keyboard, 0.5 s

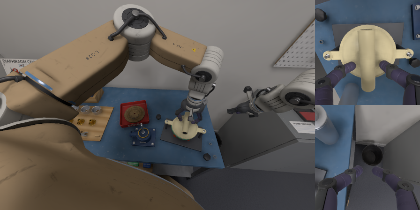R 397 448 325, 13 89 43, 99 -12 -3, 16, tips 0 -16 146, 0 16 147. L 145 457 282, 1 100 -1, -96 1 28, 41, tips 0 29 146, 0 -29 146. Base. Head 32 50. Camera 605, 0 77 64, 100 0 0

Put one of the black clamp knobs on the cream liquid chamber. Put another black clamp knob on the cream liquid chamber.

R> a61 f29 s74 k10 e9 j6 z17 thumb 0 -7 0 index 0 7 0 L> a61 r9 w44 q20 z4 thumb 0 2 0 index 0 -1 0
